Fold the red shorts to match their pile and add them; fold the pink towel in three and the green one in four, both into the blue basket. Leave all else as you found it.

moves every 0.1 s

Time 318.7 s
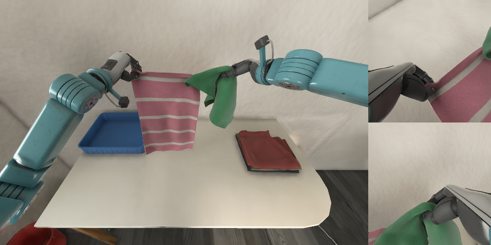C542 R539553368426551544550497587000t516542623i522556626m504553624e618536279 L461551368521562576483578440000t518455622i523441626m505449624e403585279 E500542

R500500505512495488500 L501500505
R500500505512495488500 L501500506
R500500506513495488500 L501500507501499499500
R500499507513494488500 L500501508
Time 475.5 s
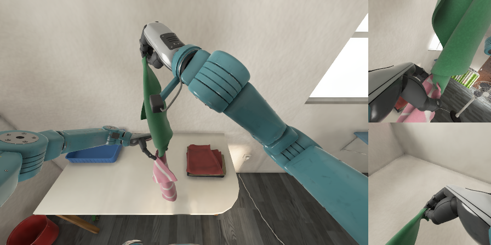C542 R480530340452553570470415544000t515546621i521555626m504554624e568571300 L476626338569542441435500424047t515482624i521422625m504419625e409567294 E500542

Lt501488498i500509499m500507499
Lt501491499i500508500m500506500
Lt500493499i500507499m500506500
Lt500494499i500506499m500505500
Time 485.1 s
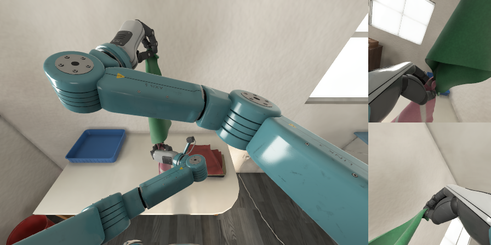C542 R480529349530553579518415550000t515546621i522555626m506554624e531545299 L476626347478543588597500525005t513461622i521442625m504440625e454604273 E500542

hold
hold
hold
hold
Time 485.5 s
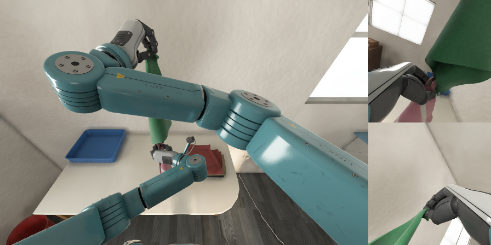C542 R480529349530553579518415550000t515546621i522555626m506554624e531545299 L476626347478543588597500525005t513461622i521442625m504440625e454604273 E500542

hold
hold
hold
hold
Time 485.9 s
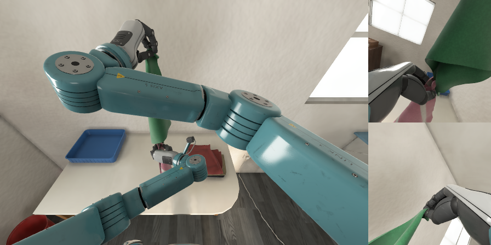C542 R480529349530553579518415550000t515546621i522555626m506554624e531545299 L476626347478543588597500525005t513461622i521442625m504440625e454604273 E500542

hold
hold
hold
hold
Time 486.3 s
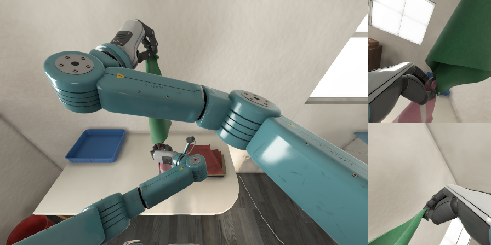C542 R480529349530553579518415550000t515546621i522555626m506554624e531545299 L476626347478543588597500525005t513461622i521442625m504440625e454604273 E500542

hold
hold
hold
hold
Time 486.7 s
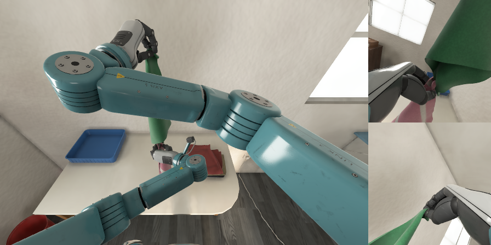C542 R480529349530553579518415550000t515546621i522555626m506554624e531545299 L476626347478543588597500525005t513461622i521442625m504440625e454604273 E500542

hold
hold
hold
hold
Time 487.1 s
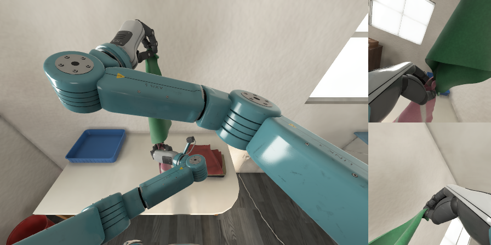C542 R480529349530553579518415550000t515546621i522555626m506554624e531545299 L476626347478543588597500525005t513461622i521442625m504440625e454604273 E500542

hold
hold
hold
hold
hold
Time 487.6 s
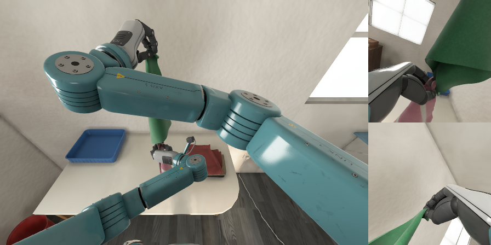C542 R480529349530553579518415550000t515546621i522555626m506554624e531545299 L476626347478543588597500525005t513461622i521442625m504440625e454604273 E500542

hold
Lt503495499i500506498m500504498
Lt503502501i500500499m500500499
Lt502510502i500494500m500496500
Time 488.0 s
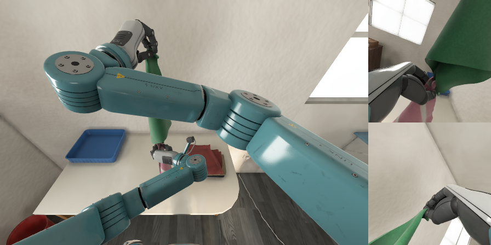C542 R480529349530553579518415550000t515546621i522555626m506554624e531545299 L476626347478543588597500525007t513462623i521441625m504439625e454604273 E500542

Lt502510502i500493500m501495500
Lt501509501i500494501
Lt501504500i500498500
Lt500501500
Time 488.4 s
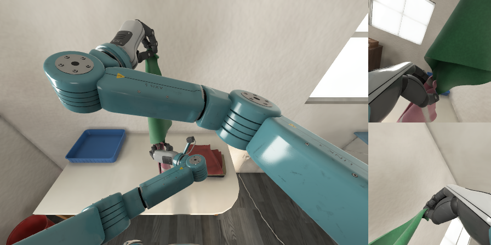C542 R480529349530553579518415550000t515546621i522555626m506554624e531545299 L476626347477543588597500525023t515472624i521434625m505435625e454604273 E500542

Lt500501500i500499500m500498500
Lt500504500i500495500m500495500
Lt500504500
hold
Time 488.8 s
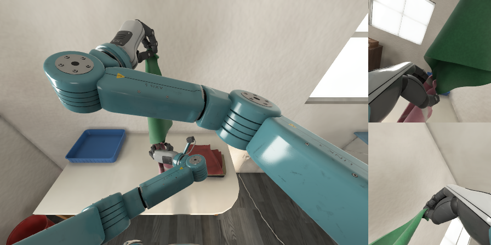C542 R480529349530553579518415550000t515546621i522555626m506554624e531545299 L476626347477543588597500525030t515475624i521431625m505430625e454604273 E500542

Lt500502500i500498500
Lt500506500i500494500m500494500
hold
hold
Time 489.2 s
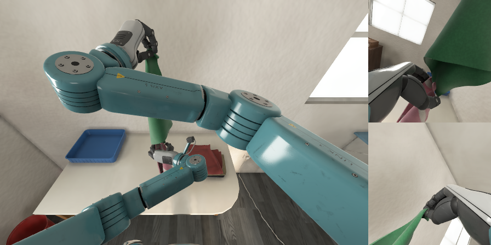C542 R480529349530553579518415550000t515546621i522555626m506554624e531545299 L476626347477543588597500525040t515480624i521425625m505425625e454604273 E500542

hold
hold
Lt500502500i500498500m500499500
Lt500506500i500495500m500495500
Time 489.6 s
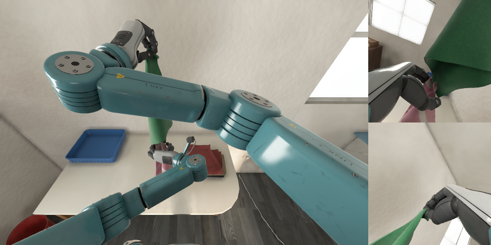C542 R480529349530553579518415550000t515546621i522555626m506554624e531545299 L476626347477543588597500525044t515482624i521424625m504424625e454604273 E500542

hold
hold
hold
hold
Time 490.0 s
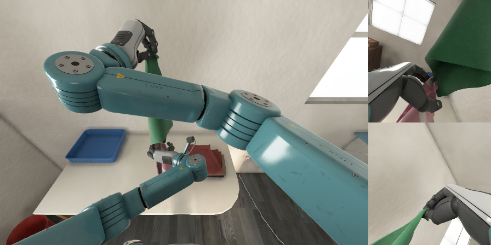C542 R480529349530553579518415550000t515546621i522555626m506554624e531545299 L476626347477543588597500525053t515487624i521419625m504419625e454604273 E500542

Lt500501500i500498500m500499500
Lt500505500i500494500m500495500
hold
hold
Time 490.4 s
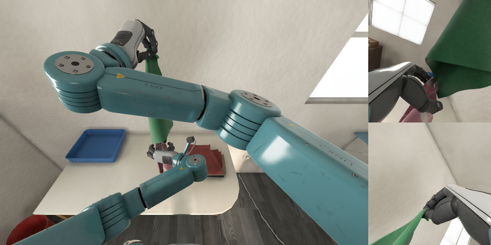C542 R480529349530553579518415550000t515546621i522555626m506554624e531545299 L476626347477543588597500525061t515491624i521415625m504415625e454604273 E500542

hold
hold
Lt501502500i500499500m500498500
Lt501506500i500495500m500494500
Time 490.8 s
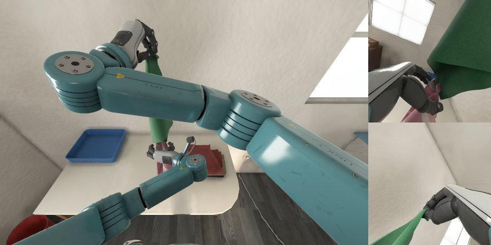C542 R480529349530553579518415550000t515546621i522555626m506554624e531545299 L476626347477543588597500525064t515492624i521414625m504414625e454604273 E500542

Li500495500
Lt500504500
hold
hold
